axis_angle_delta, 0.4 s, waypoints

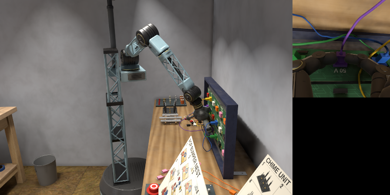R 482 -642 104, 41 -4 -91, 20 98 5, 13, tips 0 -20 157, 30 126 155, 0 16 159, -30 122 160. Base. Camera -141 -1966 753, 16 95 -28, 98 -18 -5

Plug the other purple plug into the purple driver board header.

position: 0.5 -0.1 -0.1; rotation: 0.15 -0.34 0.93 0.1; gripper: 0.0; thumb: 0.0 0.5 -0.2; index: 0.0 -0.1 0.0; middle: 0.0 -1.7 -0.9; ring: 0.0 0.3 -0.3
base: 0.0 0.0 0.0
